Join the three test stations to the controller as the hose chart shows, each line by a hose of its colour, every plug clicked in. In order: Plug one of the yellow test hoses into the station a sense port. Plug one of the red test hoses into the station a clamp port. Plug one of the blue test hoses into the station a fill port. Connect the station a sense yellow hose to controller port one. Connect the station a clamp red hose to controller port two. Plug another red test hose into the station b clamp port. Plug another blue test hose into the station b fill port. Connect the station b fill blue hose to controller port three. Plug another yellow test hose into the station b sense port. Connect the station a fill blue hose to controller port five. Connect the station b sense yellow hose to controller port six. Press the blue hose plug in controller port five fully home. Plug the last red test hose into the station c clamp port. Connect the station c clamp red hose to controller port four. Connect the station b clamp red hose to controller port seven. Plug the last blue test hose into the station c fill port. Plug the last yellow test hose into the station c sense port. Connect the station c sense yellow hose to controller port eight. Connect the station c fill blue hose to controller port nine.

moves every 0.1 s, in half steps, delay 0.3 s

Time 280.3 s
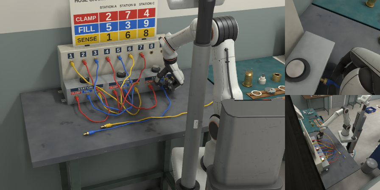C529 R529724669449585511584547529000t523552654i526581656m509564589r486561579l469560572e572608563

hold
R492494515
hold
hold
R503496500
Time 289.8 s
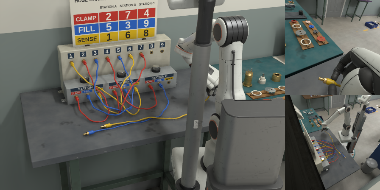C529 R590716648510593534587509451000t524552653i527582655m509564590r486560580l469559572e579605552

R443498520503466516500
R445498519503466516500
R443500520502466517500
R445498522502468517500
R445502522502468517500
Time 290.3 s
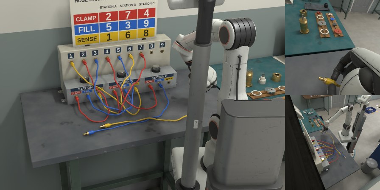C529 R574713651487592537595522480000t525552653i527582655m509564589r486560580l469559572e582603543

R448512519499468517500
R453524520499466517500
R460536519497468518500
R466542519498470515500
R474536528499478511500
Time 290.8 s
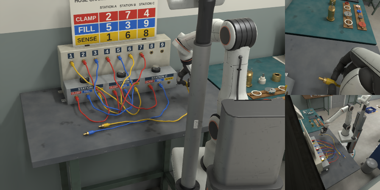C529 R557715656463588529593536509000t525552653i527582655m509564589r486560580l469559572e582603542

R481524536500490506500
R488512532500496503500
R493506525
R498502513
hold
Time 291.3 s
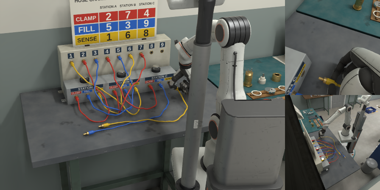C529 R547724662449584517584546528000t525552653i527582655m509564589r486560580l469559572e579605552

hold
hold
hold
hold
R494498511498502501500
